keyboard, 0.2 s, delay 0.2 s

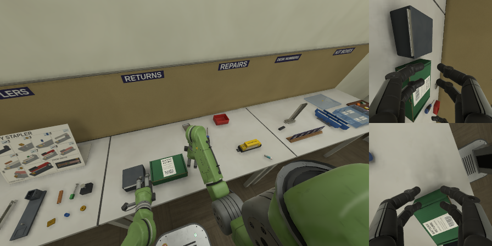R 51 682 362, -1 100 2, -17 2 -99, 39, tips 18 -28 147, 18 28 147, -18 28 147, -18 -28 146. L -204 668 242, -25 47 85, -13 -88 45, 25, tips 18 21 147, 18 -21 147, -18 -20 146, -18 21 147. Base. Camera 807, 0 71 71, 100 0 0

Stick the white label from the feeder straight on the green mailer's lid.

esc
